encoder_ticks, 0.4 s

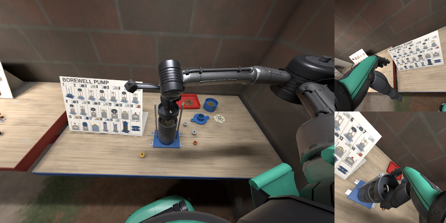R joints 97 52 -89 132 55 -101 95, 430 -156 984, -3 -9 -100, 94 -35 0, 83, tips 15 -1 125, 24 97 126, 6 97 125, -10 43 56, -22 42 51. L joints 92 62 -39 120 79 -109 47, 426 247 1210, 0 0 -100, -100 0 0, 96, tips 15 12 123, 21 -106 124, 4 -106 125, -13 -107 122, -28 -104 102. Torso joints 254. Base. Head -20 40. Camera 129 -29 1308, 64 -26 -72, -34 -94 4
3155,2642,1030,3549,2672,900,3125,83,15,-1,125,24,97,126,6,97,125,-10,43,56,-22,42,51,3092,2756,1601,3410,2951,805,2586,96,15,12,123,21,-106,124,4,-106,125,-13,-107,122,-28,-104,102,254,0,0,2048,1820,2504

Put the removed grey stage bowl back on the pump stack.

3099,2640,988,3544,2592,934,3151,68,16,20,125,23,86,127,6,87,125,-11,43,55,-22,42,51,3092,2757,1601,3410,2951,805,2586,96,15,12,123,21,-106,124,4,-106,125,-13,-107,122,-28,-104,102,254,0,0,2048,1820,2504
